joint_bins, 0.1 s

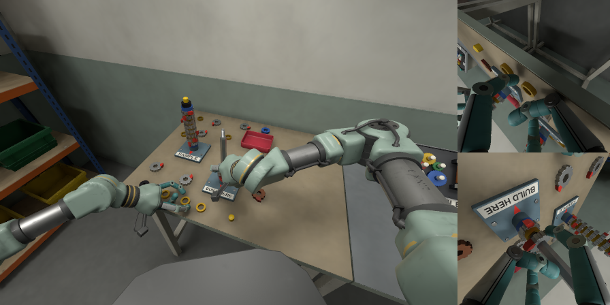R joints 82 32 -98 129 63 -99 118, 515 -67 85, 67 17 -72, 69 20 69, 45, tips 0 28 102, 30 13 151, -28 12 151. L joints 51 50 -70 111 98 -51 -14, 469 94 5, 19 -72 -67, -17 64 -75, 51, tips 0 -29 102, 31 -18 147, -31 -18 147. Torso joints 312. Base. Head -9 43. Camera 108 -12 553, 72 -11 -68, -15 -99 0

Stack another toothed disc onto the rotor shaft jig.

128 129 128 128 127 129 127 54 128 128 128 128 128 128 128 128 128 128 128 128 128 128 128 128 91 128 128 128 128 128 128 128 128 128 128 128 128 128 128 128
